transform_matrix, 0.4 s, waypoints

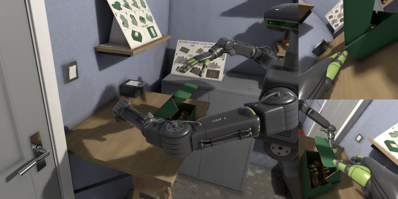R 435 -165 1136, 22 26 -94, 64 69 34, 51, tips 77 64 100, 25 126 113, 5 135 117, -15 100 120, -37 102 100. L 577 174 935, 3 -15 -99, -20 97 -15, 28, tips 53 -105 75, 27 -143 97, 4 -154 102, -18 -145 98, -40 -123 85. Base. Camera 95 968 1515, 43 -80 -41, -88 -48 1
right matrix: -0.738 0.638 0.220 0.435 0.674 0.693 0.255 -0.165 0.010 0.337 -0.942 1.136; gripper: 0.051; thumb: 0.077 0.064 0.100; index: 0.025 0.126 0.113; middle: 0.005 0.135 0.117; ring: -0.015 0.100 0.120; little: -0.037 0.102 0.100
left matrix: -0.979 -0.203 0.030 0.577 -0.206 0.967 -0.151 0.174 0.001 -0.154 -0.988 0.935; gripper: 0.028; thumb: 0.053 -0.105 0.075; index: 0.027 -0.143 0.097; middle: 0.004 -0.154 0.102; ring: -0.018 -0.145 0.098; little: -0.040 -0.123 0.085
base: 0.000 0.000 0.000

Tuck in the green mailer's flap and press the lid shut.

right gripper: 0.096; thumb: 0.018 -0.013 0.123; index: 0.023 0.106 0.124; middle: 0.006 0.106 0.125; ring: -0.009 0.039 0.071; little: -0.021 0.038 0.064
left gripper: 0.030; thumb: 0.055 -0.104 0.075; middle: 0.005 -0.153 0.102; ring: -0.018 -0.144 0.097; little: -0.039 -0.122 0.085
